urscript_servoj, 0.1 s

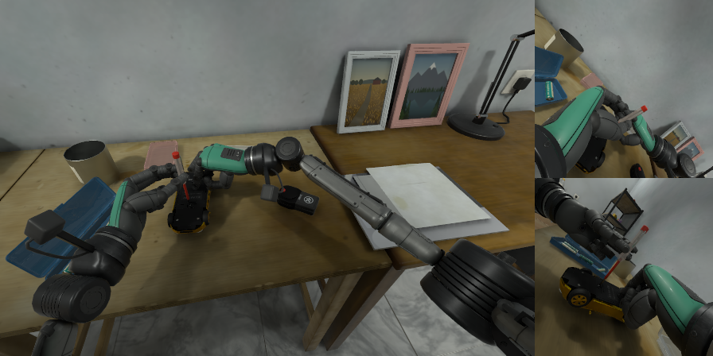R joints 69 20 -54 76 104 -44 -57, 615 97 50, 13 57 -82, 17 80 58, 0, tips 21 44 80, 17 51 125, 6 43 75, -10 40 66, -22 39 60. L joints 4 8 -5 129 24 -26 76, 560 112 129, 58 -81 3, -81 -58 1, 6, tips 16 -38 124, 23 -58 125, 6 -58 126, -10 -43 56, -22 -42 51. Torso joints 122. Base. Head -6 25. Camera 221 -9 418, 74 -9 -66, -10 -99 3
servoj([1.2003, 0.3467, -0.9365, 1.3243, 1.8143, -0.7731, -1.0028]) # right
rq_move(255) # right
set_thumb([0.021, 0.044, 0.080]) # right
set_index([0.017, 0.051, 0.125]) # right
set_middle([0.006, 0.043, 0.075]) # right
set_ring([-0.010, 0.040, 0.066]) # right
set_little([-0.022, 0.039, 0.060]) # right
servoj([0.0765, 0.1334, -0.0896, 2.2587, 0.4264, -0.4504, 1.3286]) # left
rq_move(240) # left
set_thumb([0.016, -0.038, 0.124]) # left
set_index([0.023, -0.058, 0.125]) # left
set_middle([0.006, -0.058, 0.126]) # left
set_ring([-0.010, -0.043, 0.056]) # left
set_little([-0.022, -0.042, 0.051]) # left
set_torso([0.122])
set_base([0.000, 0.000, 0.0000])
set_head([-0.1003, 0.4292])

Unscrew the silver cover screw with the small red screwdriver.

servoj([1.2001, 0.3428, -0.9396, 1.3162, 1.8123, -0.7758, -1.0058]) # right
set_thumb([0.021, 0.044, 0.081]) # right
set_index([0.017, 0.051, 0.124]) # right
set_little([-0.022, 0.038, 0.060]) # right
servoj([0.0465, 0.0327, -0.1087, 2.2740, 0.2591, -0.4403, 1.3769]) # left
rq_move(255) # left
set_thumb([0.017, -0.064, 0.111]) # left
set_index([0.021, -0.043, 0.119]) # left
set_middle([0.005, -0.044, 0.118]) # left
set_little([-0.021, -0.042, 0.051]) # left
set_torso([0.120])
set_base([0.000, 0.000, -0.0004])
set_head([-0.0998, 0.4309])
